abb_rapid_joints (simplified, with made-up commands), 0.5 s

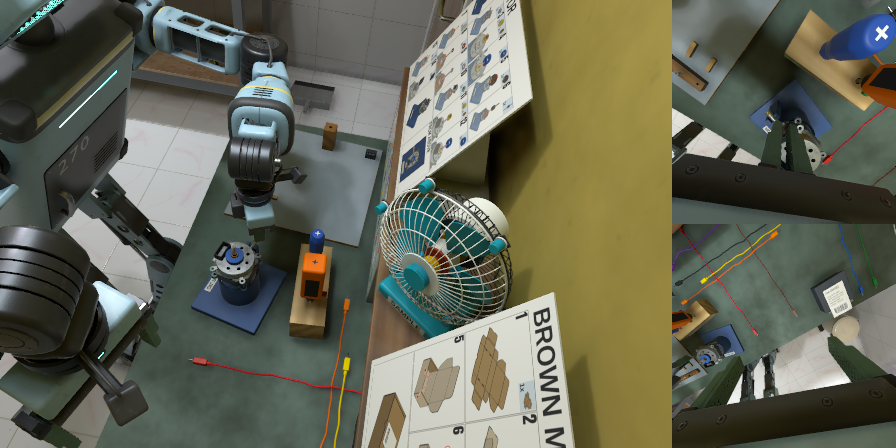R joints 150 52 -103 69 -74 116 -153, 499 -440 423, 0 -1 -100, -16 -99 1, 110. L joints 108 4 -82 80 86 -97 109, 486 -46 170, 1 0 -100, 55 -84 0, 8. Torso joints 454. Base. Camera 728 -528 943, -11 58 -81, 95 30 9
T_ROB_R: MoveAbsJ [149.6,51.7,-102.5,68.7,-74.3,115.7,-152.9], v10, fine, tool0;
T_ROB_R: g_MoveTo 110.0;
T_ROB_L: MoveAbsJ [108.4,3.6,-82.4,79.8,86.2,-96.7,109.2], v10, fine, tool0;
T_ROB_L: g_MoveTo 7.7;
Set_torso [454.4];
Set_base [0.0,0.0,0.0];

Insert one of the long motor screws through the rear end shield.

T_ROB_R: MoveAbsJ [149.7,51.7,-102.5,68.6,-74.3,115.8,-152.9], v10, fine, tool0;
T_ROB_L: MoveAbsJ [109.0,-1.6,-82.1,72.0,85.3,-96.6,112.8], v80, fine, tool0;
T_ROB_L: g_MoveTo 5.5;
